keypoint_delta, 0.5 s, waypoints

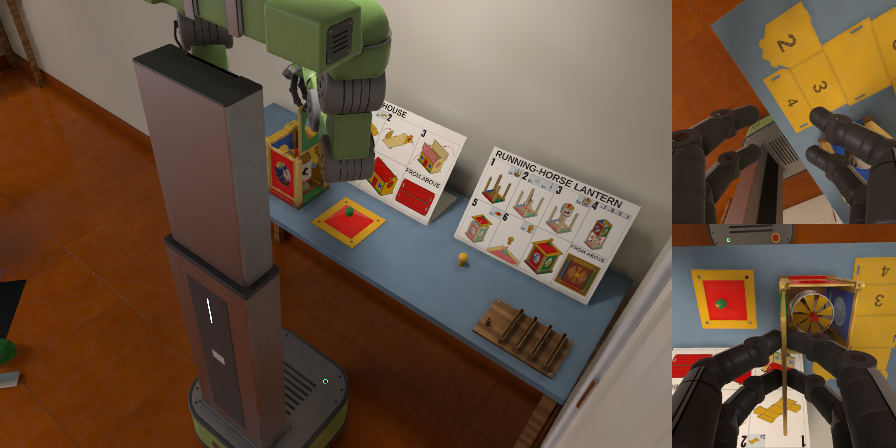R -49 800 1372, 0 100 0, -77 0 63, 0, tips 19 -6 146, 18 7 146, -18 7 146, -18 -7 146. L -346 878 1553, 0 100 0, 95 0 32, 39, tips 18 28 146, 18 -27 147, -18 -27 147, -18 27 147. Base. Camera 1160, 3 68 74, 100 -4 0

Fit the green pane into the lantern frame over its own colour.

R501516499499500501499499501t500521488i500470481m500470481r500530481 L500500500505500501496500498t500500500i500500500m500500500r500500500
